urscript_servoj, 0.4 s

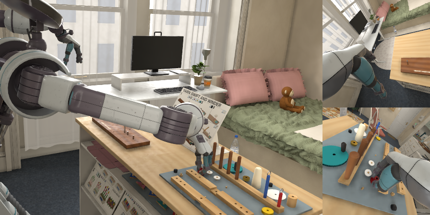R joints 98 43 -93 90 59 -108 145, 740 -329 36, 0 0 -100, -12 -99 0, 11, tips 21 40 153, 34 69 155, 9 75 154. L joints 71 119 -40 130 80 -67 61, 453 576 382, 0 0 -100, -82 -57 0, 119, tips 21 14 152, 30 -130 154, 6 -130 154. Torso joints 486. Base. Camera -233 -1396 755, 54 79 -29, 84 -54 7
servoj([1.7178, 0.7443, -1.6275, 1.5682, 1.0218, -1.8888, 2.5254]) # right
rq_move(231) # right
set_thumb([0.021, 0.040, 0.153]) # right
set_index([0.034, 0.069, 0.155]) # right
set_middle([0.009, 0.075, 0.154]) # right
servoj([1.2379, 2.0729, -0.6944, 2.2701, 1.4034, -1.1680, 1.0686]) # left
rq_move(0) # left
set_thumb([0.021, 0.014, 0.152]) # left
set_index([0.030, -0.130, 0.154]) # left
set_middle([0.006, -0.130, 0.154]) # left
set_torso([0.486])
set_base([0.000, 0.000, 0.0000])

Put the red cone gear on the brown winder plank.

servoj([1.7242, 0.7482, -1.6228, 1.5784, 1.0245, -1.8979, 2.5217]) # right
rq_move(255) # right
set_thumb([0.022, 0.047, 0.151]) # right
set_index([0.033, 0.064, 0.153]) # right
set_middle([0.009, 0.072, 0.152]) # right
set_base([0.000, 0.000, -0.0001])
